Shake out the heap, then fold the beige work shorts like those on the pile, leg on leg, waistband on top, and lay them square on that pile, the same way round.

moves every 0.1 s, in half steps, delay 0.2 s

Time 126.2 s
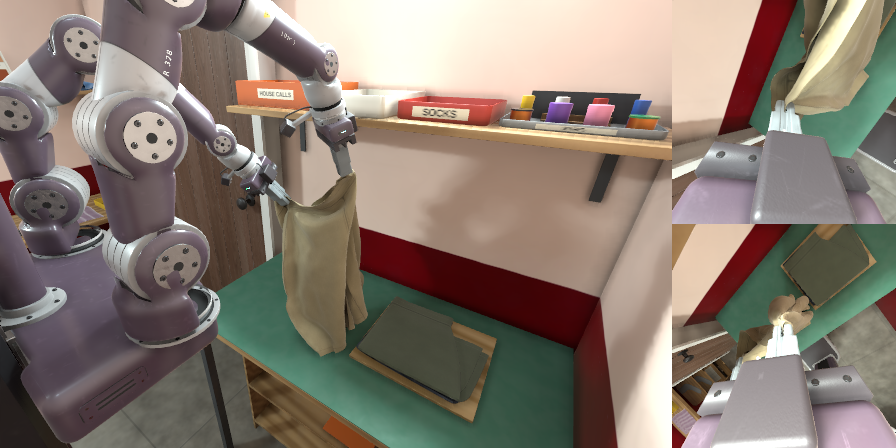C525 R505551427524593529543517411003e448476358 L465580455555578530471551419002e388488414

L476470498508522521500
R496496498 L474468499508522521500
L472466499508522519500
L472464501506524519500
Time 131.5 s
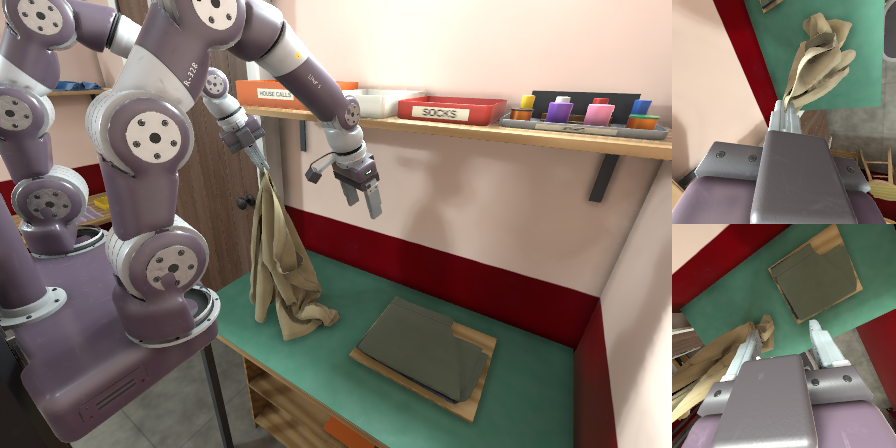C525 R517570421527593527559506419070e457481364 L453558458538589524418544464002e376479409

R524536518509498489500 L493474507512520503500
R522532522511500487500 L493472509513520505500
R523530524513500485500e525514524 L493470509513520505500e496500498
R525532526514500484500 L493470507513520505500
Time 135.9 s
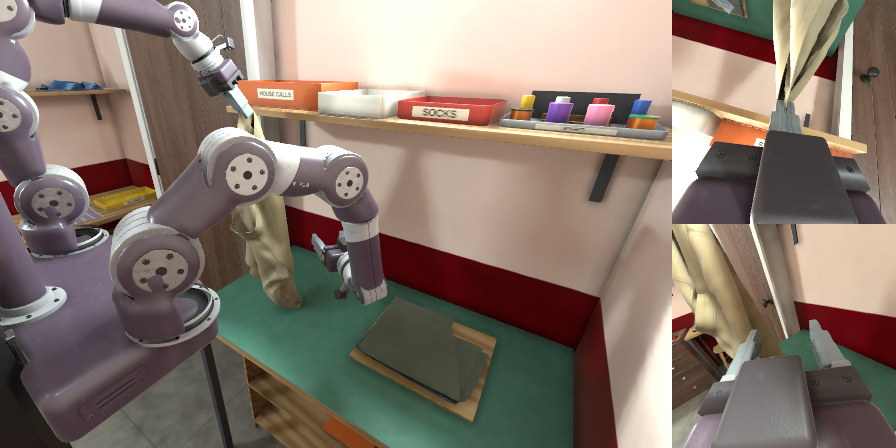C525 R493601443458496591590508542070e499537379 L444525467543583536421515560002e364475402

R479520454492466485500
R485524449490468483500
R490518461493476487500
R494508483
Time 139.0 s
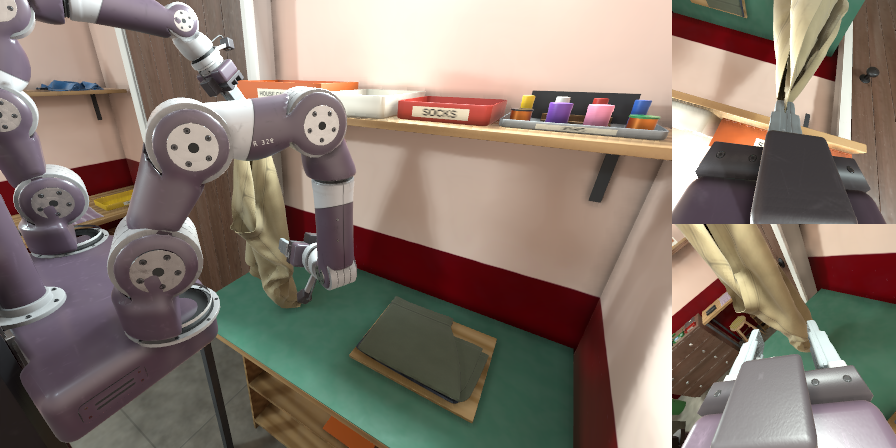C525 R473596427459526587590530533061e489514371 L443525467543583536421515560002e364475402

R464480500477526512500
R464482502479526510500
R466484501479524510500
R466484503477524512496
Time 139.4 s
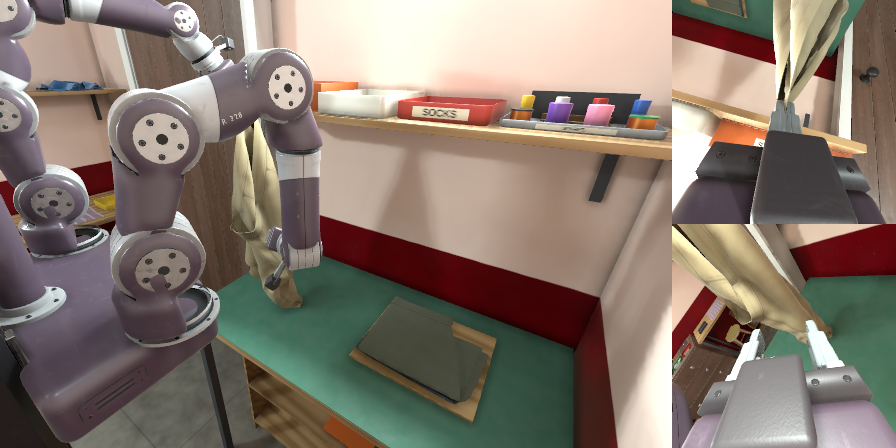C525 R466592427474538588591541509061e477502371 L443525467543583536421515560002e364475402

R468484505479526512500
R468486505479526510500
R468488505479524510500
R470488505481520508500
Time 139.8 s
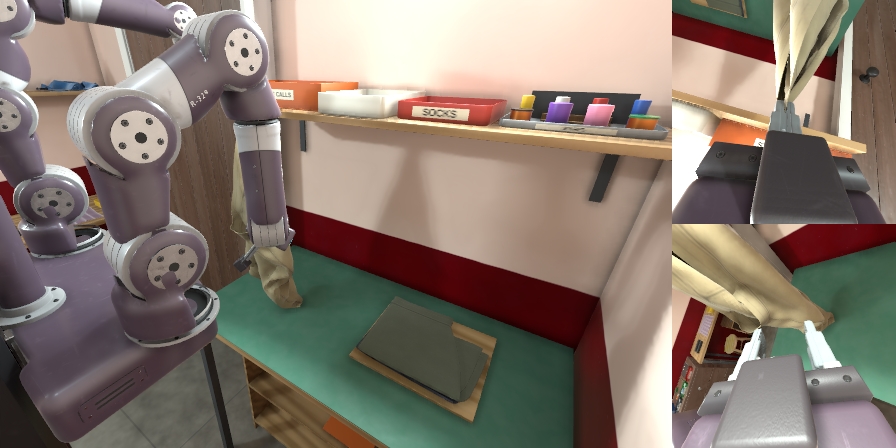C525 R460590428486551585586548485057e462493370 L443525467543583536421515560002e364475402

R472490505483520508500
R475492507485520508496
R477492506485518508500
R479492506487516507500
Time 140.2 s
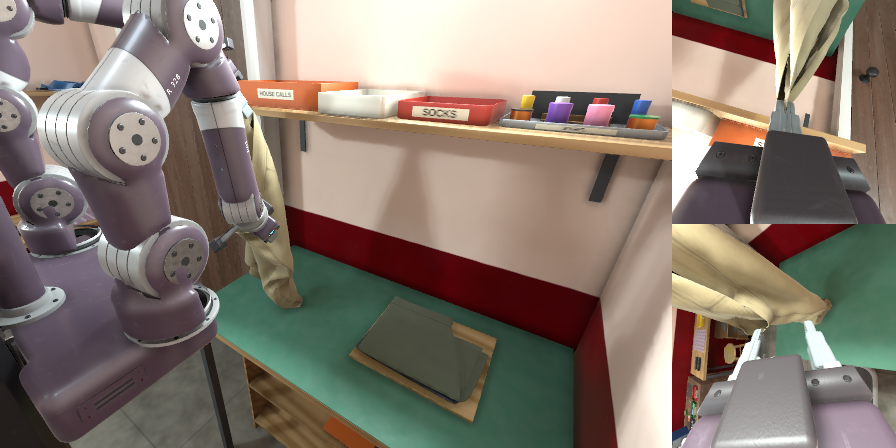C525 R453588430496562578579550464055e449486367 L443525467543583536421515560002e364475402

R479494506487514507500
R479494508489514507500
R483494508488514505500
R483494506488512505497
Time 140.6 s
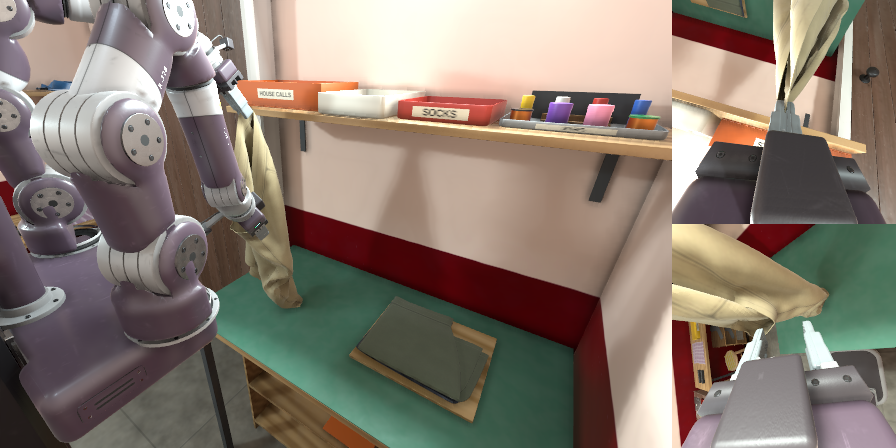C525 R449587432502570571571550450053e443482364 L443525467543583536421515560002e364475402

R488496503
hold
hold
hold
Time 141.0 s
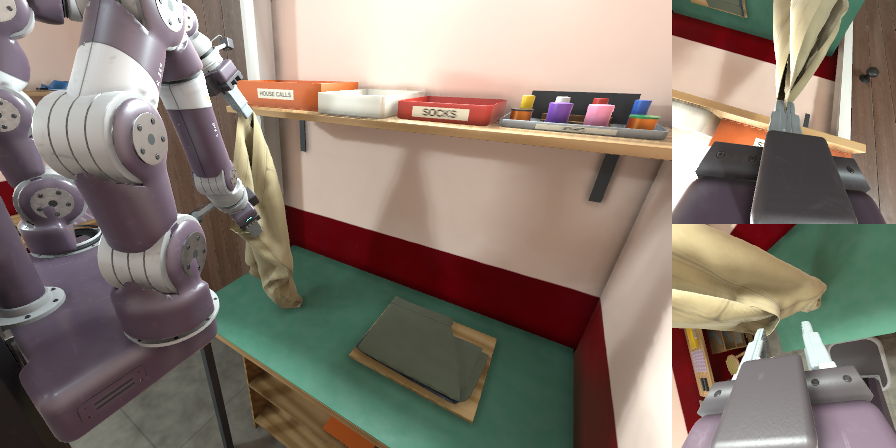C525 R446586433504574567566548442050e440481362 L443525467543583536421515560002e364475402

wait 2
R496502504
R493506511
R491510513
R493510515
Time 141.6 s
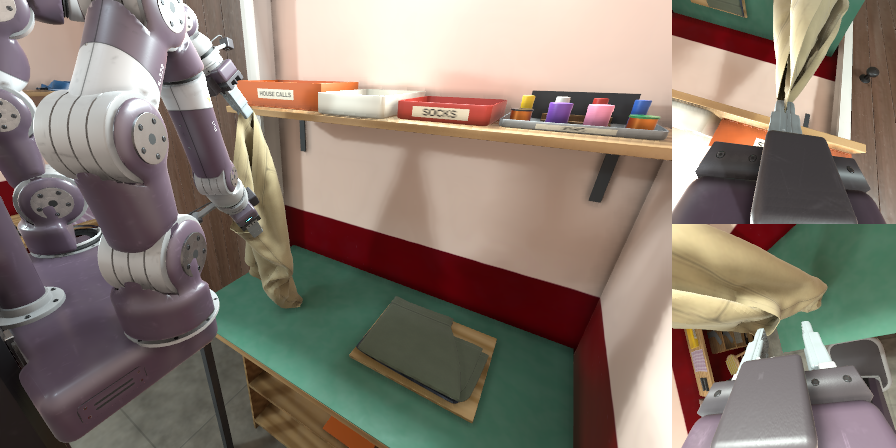C525 R446587434504574567566548442050e440481363 L443525467543583536421515560002e364475402

R494512517
R494514519
R494516519
R494518521
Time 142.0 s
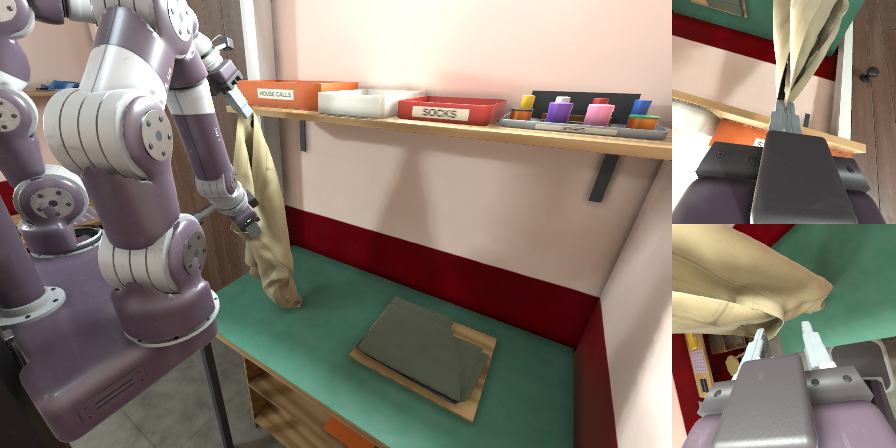C525 R445590437504574567566548442050e440483368 L443525467543583536421515560002e364475402

R494518521
R498518520
R500520518
R500518516
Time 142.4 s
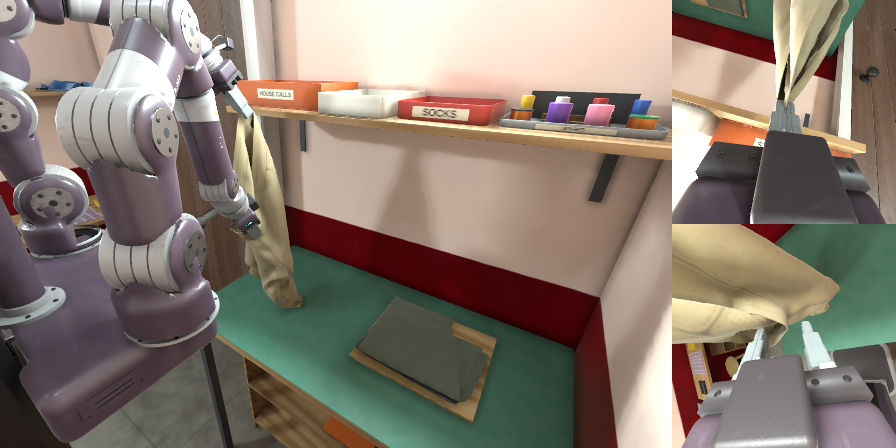C525 R444594442504574567566548442050e440486375 L443525467543583536421515560002e364475402

R500516516
R501514512
R501512510
R501510508
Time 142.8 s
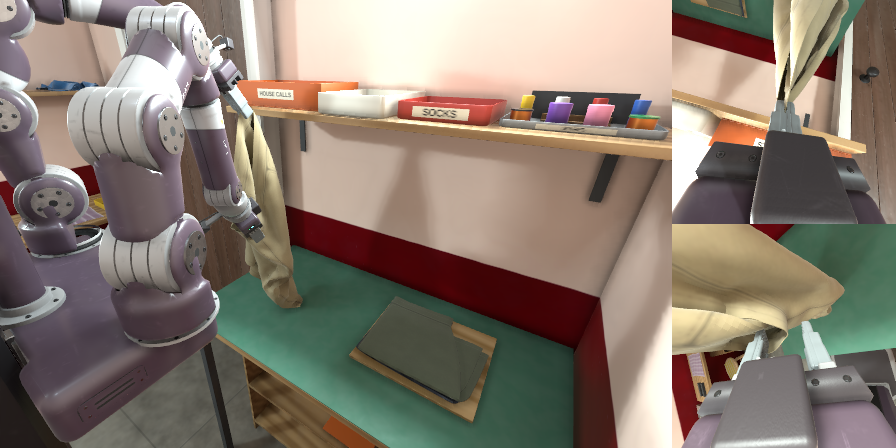C525 R444598446504574567566548442050e440490381 L443525467543583536421515560002e364475402

R500506504
hold
hold
hold
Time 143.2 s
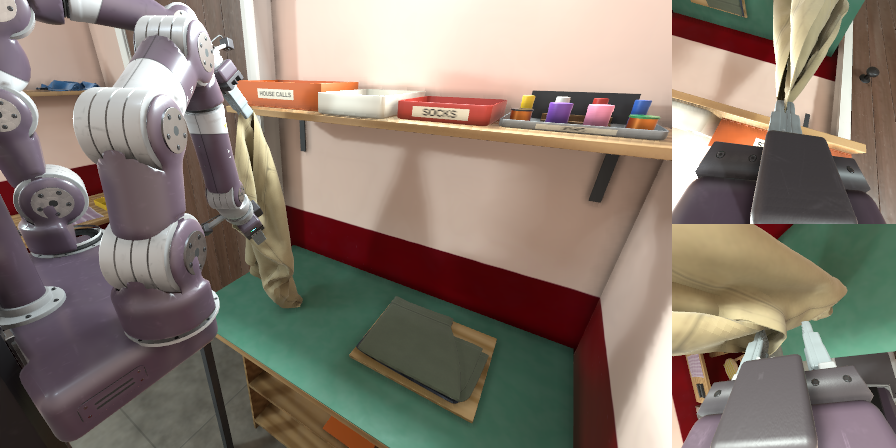C525 R444600448504574567566548442050e440492384 L443525467543583536421515560002e364475402

hold
hold
hold
R500498496
hold
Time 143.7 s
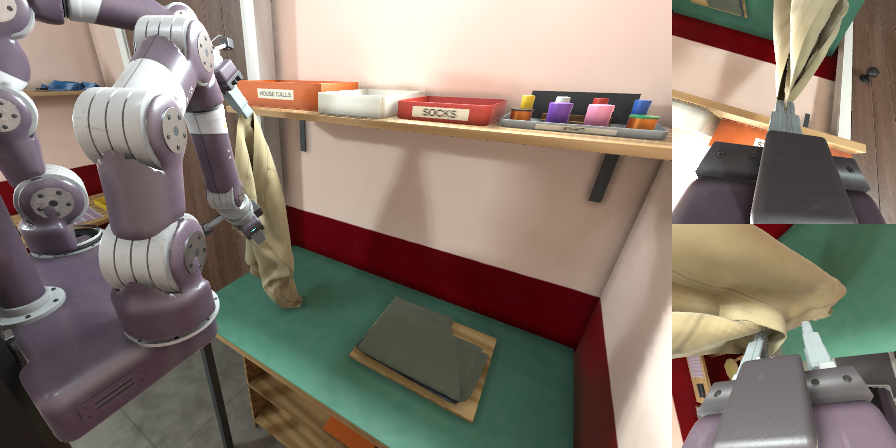C525 R444600448504574567566548442050e440492384 L443525467543583536421515560002e364475402

hold
hold
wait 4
R500498498500500502488
R500500500
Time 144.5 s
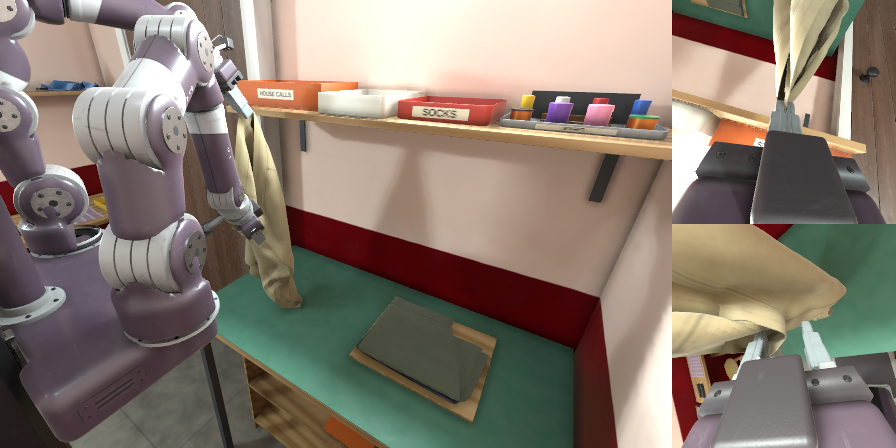C525 R444600448504574567566548442050e440492384 L443525467543583536421515560002e364475402

R500500500500500500500
hold
hold
hold
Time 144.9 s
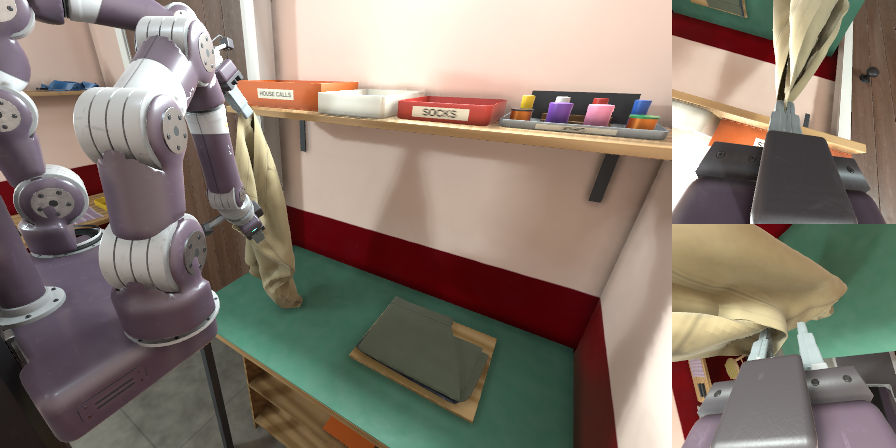C525 R444600448504574567566549442038e441492384 L443525467543583536421515560002e364475402

R500498498500500500488
R500500498
hold
hold
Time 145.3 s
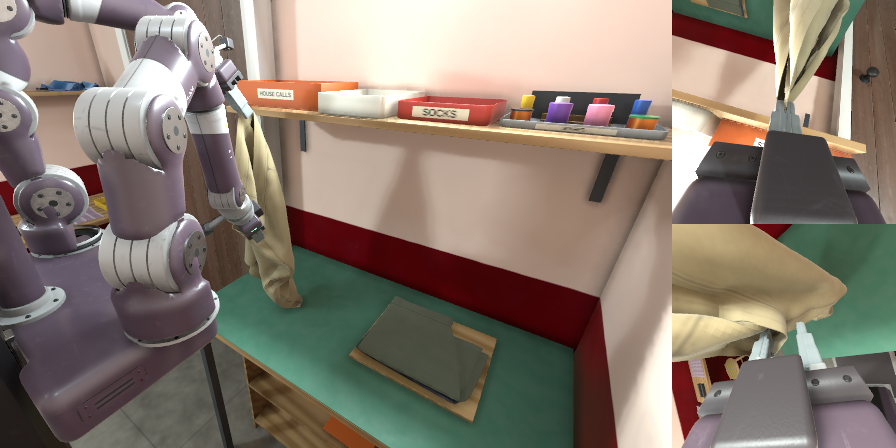C525 R444600448504574567566548442026e441492384 L443525467543583536421515560002e364475402

R498498498500500500488
R498498500
R500500500
hold
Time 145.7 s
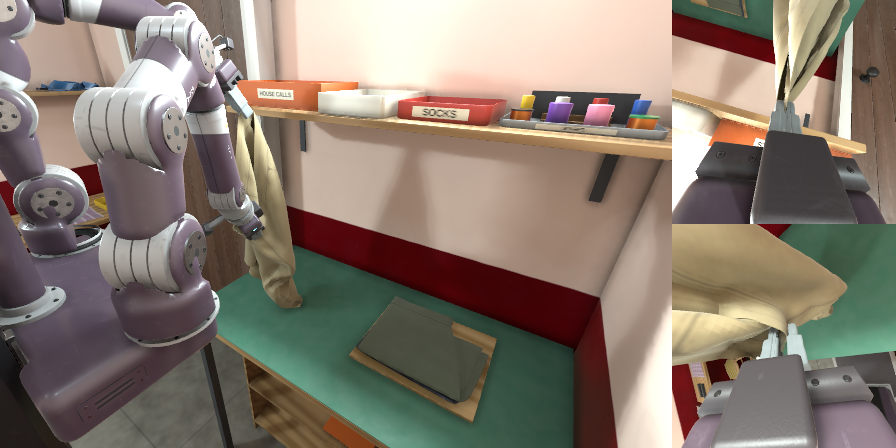C525 R444600448504575567566548442014e440492384 L443525467543583536421515560002e364475402

hold
hold
R498498498500500500493
R498498498500500500493
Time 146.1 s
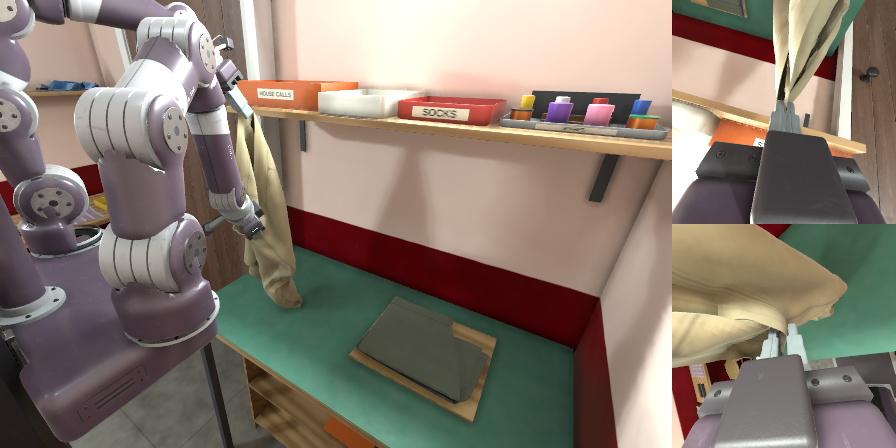C525 R444601448504575567566548442014e441492385 L443525467543583536421515560002e364475402

hold
R500498498502500500495
hold
hold
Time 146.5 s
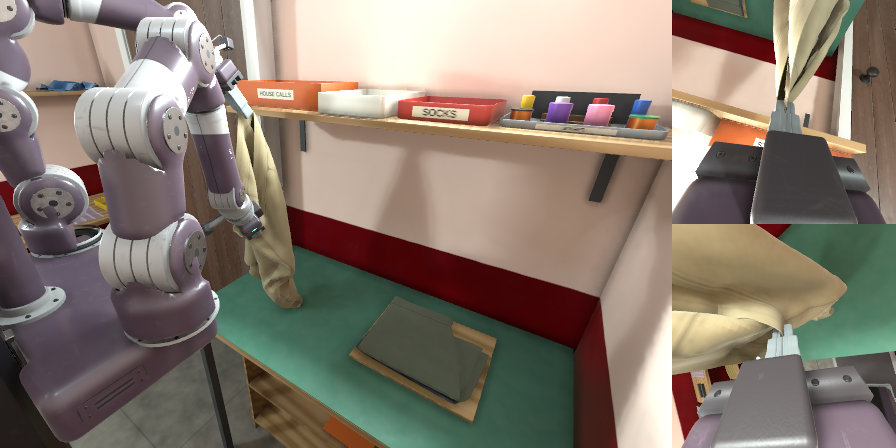C525 R444601448504574567565549442002e440492385 L443525467543583536421515560002e364475402

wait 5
R516486494497500494500 L494498499
R531474491497500490500 L488500501500498500500
R539468488497500488500 L486502501
R541470488497500488500 L488502501500496500500
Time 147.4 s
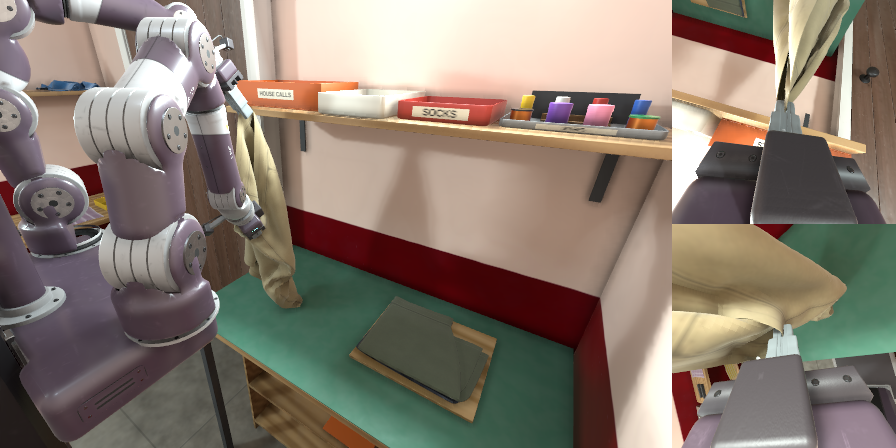C525 R445600448505574567566547442002e441492384 L443525467543583536421515560002e364475402

R541468490495500488500 L488502503500496500500
R543468488495500488500 L488502505500496502500
R543466488495498488500e504488479 L486504505500496502500e500492500
R543464486495498486500e505482465 L486504503500496500500
